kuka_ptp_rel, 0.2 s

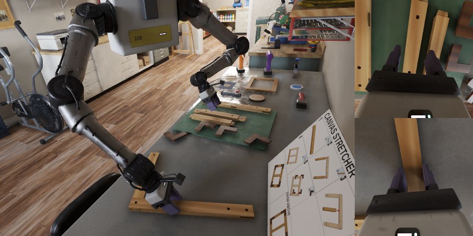R joints 56 34 -98 60 101 -23 142, 602 -229 24, 35 43 -83, 77 -64 0, 39. L joints 15 56 -91 131 -15 -91 -60, 212 273 72, 49 28 -83, 50 -87 0, 57. Torso joints 526. Camera 1041 -433 615, -76 42 -49, 52 85 -8

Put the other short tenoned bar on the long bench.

R: GRIP(0.0)
L: PTP_REL {A1 -0.67, A2 -1.30, A3 -0.20, A4 -3.74, A5 -0.74, A6 2.25, A7 1.00}
